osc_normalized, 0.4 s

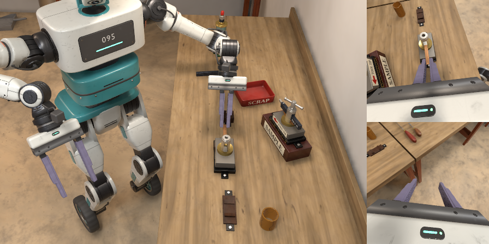R 519 -318 174, 59 0 -81, 0 -100 0, 75. L 509 222 79, 44 -38 -81, -65 -76 0, 11. Base. Camera 1167 -468 979, -57 44 -69, 61 80 1

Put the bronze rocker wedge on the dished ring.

[0.000, 0.000, 0.000, 0.000, 0.000, 0.000, -0.18, 0.047, -0.034, -0.002, 0.000, 0.000, 0.000, 1.00, 0.000, 0.000, 0.000]
